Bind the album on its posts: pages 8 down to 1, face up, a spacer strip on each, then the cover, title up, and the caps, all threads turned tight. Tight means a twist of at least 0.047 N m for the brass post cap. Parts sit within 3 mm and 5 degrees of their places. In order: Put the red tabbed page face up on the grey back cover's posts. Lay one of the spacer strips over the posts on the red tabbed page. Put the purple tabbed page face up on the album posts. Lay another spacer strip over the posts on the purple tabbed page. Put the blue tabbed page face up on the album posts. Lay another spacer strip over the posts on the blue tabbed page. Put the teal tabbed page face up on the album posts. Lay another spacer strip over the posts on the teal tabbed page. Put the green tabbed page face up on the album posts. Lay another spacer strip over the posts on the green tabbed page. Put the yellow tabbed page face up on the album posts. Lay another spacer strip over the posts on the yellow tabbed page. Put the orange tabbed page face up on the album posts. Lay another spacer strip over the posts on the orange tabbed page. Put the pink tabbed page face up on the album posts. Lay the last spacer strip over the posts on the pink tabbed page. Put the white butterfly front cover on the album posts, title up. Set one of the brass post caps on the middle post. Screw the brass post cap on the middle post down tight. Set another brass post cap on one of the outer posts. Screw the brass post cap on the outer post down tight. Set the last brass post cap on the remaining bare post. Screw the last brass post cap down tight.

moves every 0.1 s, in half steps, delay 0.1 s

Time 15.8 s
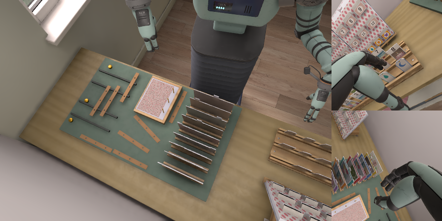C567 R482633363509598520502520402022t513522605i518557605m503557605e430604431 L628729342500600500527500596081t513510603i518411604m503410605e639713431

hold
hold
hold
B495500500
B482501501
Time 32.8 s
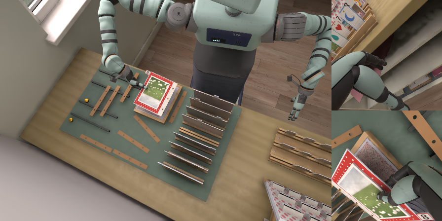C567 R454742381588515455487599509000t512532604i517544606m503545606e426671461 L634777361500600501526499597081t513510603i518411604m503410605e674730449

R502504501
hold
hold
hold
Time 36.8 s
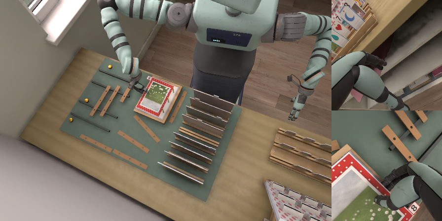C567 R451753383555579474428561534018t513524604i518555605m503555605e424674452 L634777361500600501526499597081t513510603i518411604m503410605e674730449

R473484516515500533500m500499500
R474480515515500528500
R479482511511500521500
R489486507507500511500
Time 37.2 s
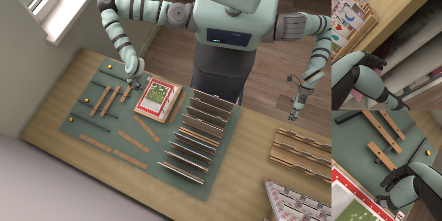C567 R444750386535592483417539540018t513524604i518555605m503555605e423674449 L634777361500600501526499597081t513510603i518411604m503410605e674730449

R495492504504500505500
hold
R501498503
hold
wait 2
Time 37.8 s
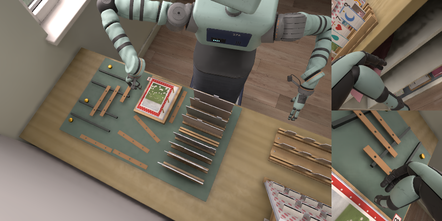C567 R443749386532594485416535541018t513524604i518555605m503554605e423674448 L634777361500600501526499597081t513510603i518411604m503410605e674730449

hold
hold
R499498502
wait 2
R502498501
Ri500501501
Rt499492502i499510502m500493495
Rt499480502i497522502m501484480
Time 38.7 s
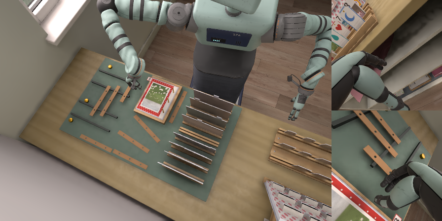C567 R443750386532594485416535541018t513524604i518556606m503554605e423675448 L634777361500600501526499597081t513510603i518411604m503410605e674730449

Rt500471500i496529499m502483467
Rt501473497i496524496m502490465
Rm501497480
Rm500499492
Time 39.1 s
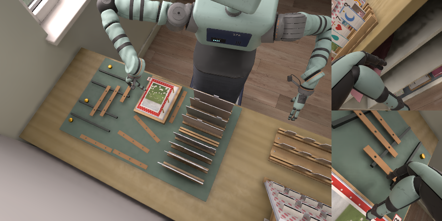C567 R443750386532594485416535541053t513495605i514585605m505536569e423675448 L634777361500600501526499597081t513510603i518411604m503410605e674730449

Rm500500496
Rm500501497
hold
hold
R494496506501500506500t500508501i500496500
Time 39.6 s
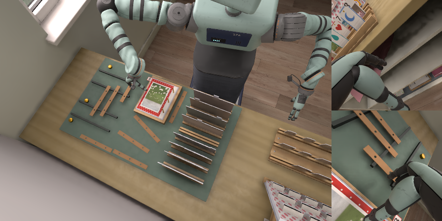C567 R443750386532594485416535541058t513490603i513585605m505536563e423675448 L634777361500600501526499597081t513510603i518411604m503410605e674730449

R487496513504500512500t500512497i500490493
R476496520509500520500t500515491i500490491
R466494528513500527500t500513487i500493488
R461494532516498531500t500511490i500493490
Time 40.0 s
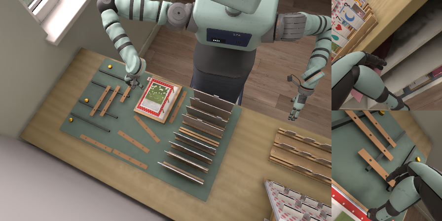C567 R439749389523597488413526542041t513502601i513574602m505537563e423675448 L634777361500600501526499597081t513510603i518411604m503410605e674730449

R462496530515500528500t500511494i500490494
R472496522511500521500t501510498i501490497
R483496515507500516500t500502499i500498499m500500499
Rt500503499i501497499m500500498
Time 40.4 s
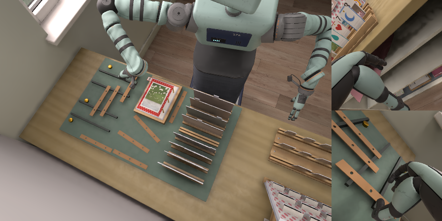C567 R431749395504600498410504543022t514515591i513564592m505537563e423675448 L634777361500600501526499597081t513510603i518411604m503410605e674730449

Rt500501500i501497500m500500499
Ri500496500
Rt500499500i499500500m500500501
R499498502t500501499i500497499m500500501
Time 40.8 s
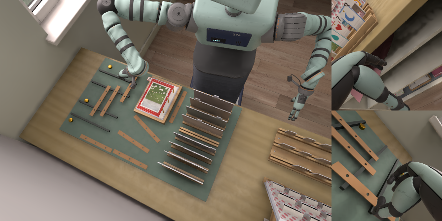C567 R430749396500600500410500543018t514518591i514560591m505537562e423676447 L634777361500600501526499597081t513510603i518411604m503410605e674730449

R499504502t500499500i500499500
R501512503t500502499i501496499m500500499
R501524503t500501500i500501500m499500500
R499536502m500500501
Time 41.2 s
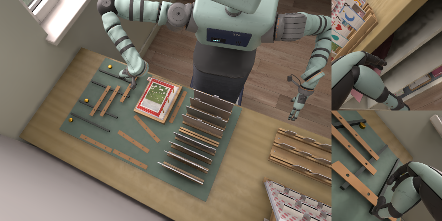C567 R429750396500600500410500543017t514518590i514558591m505537562e423676447 L634777361500600501526499597081t513510603i518411604m503410605e674730449

R499540502m500500501
R499538502i500501501
R502528501
R501518503e499504490
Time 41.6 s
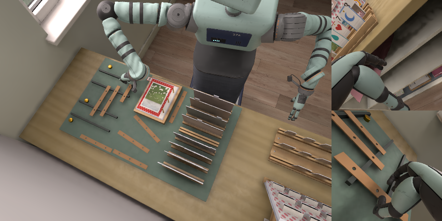C567 R429759396500600500410500543016t514519590i514560591m505537563e422680444 L634777361500600501526499597081t513510603i518411604m503410605e674730449

R501510503e500500493
R502502501e500498493
R502498501e498500499
Re499502497
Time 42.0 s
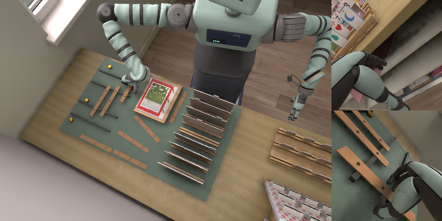C567 R429762396500600500410500543017t514519590i514560592m505537563e422680442 L634777361500600501526499597081t513510603i518411604m503410605e674730449

hold
hold
Rt500502501i500497500
Rt500505501i500495500
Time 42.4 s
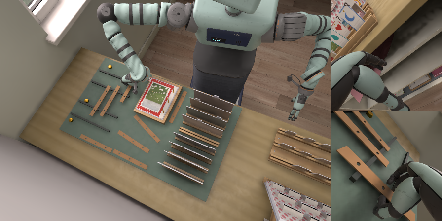C567 R429763396500600500410500543017t514519590i514560592m505537563e422680442 L634777361500600501526499597081t513510603i518411604m503410605e674730449

Ri500495500
Rt501503500i501495500
Rt501502500i501495500
Ri501495500
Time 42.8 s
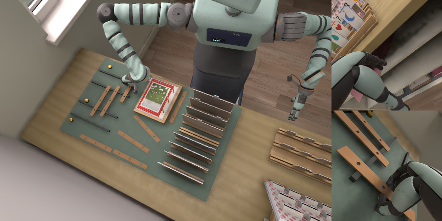C567 R429763396500600500410500543009t514524591i515554592m505537563e422680442 L634777361500600501526499597081t513510603i518411604m503410605e674730449

Rt500499499i500499499
Rt500501498i500497498m500500498
Rt500502498m500500497
Rt500504499i500496499
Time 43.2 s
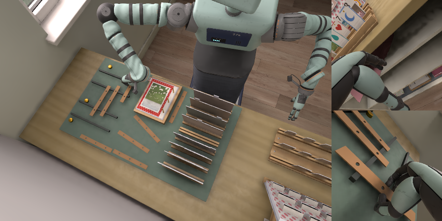C567 R429763396500600500410500543009t515523590i515552591m505537562e422680442 L634777361500600501526499597081t513510603i518411604m503410605e674730449

Rm500500497
Ri501496499m500500497
Rt500504499
Ri501496498m500500497
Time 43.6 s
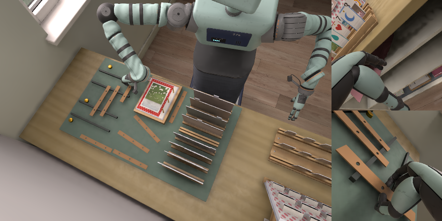C567 R429762396500600500410500543008t515524591i515552592m505537558e422680442 L634777361500600501526499597081t513510603i518411604m503410605e674730449

hold
hold
Rm500501498
R501494503
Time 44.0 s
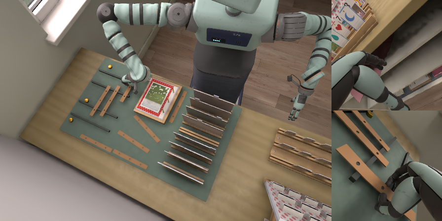C567 R429762396500600500410500543007t514524591i515552591m505537556e422680442 L634777361500600501526499597081t513510603i518411604m503410605e674730449

R502486501
R506478499
R519470493498500499500
R536464485
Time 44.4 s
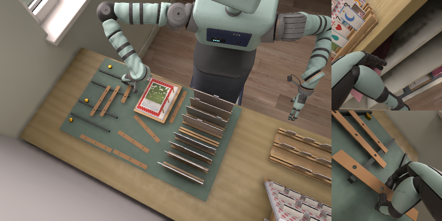C567 R430759396500600500410500543008t514524591i515551591m505538554e422679443 L634777361500600501526499597081t513510603i518411604m503410605e674730449

R556464474496500500500
R575464464494500498500
R586466457494500498500
R593468454492500497500
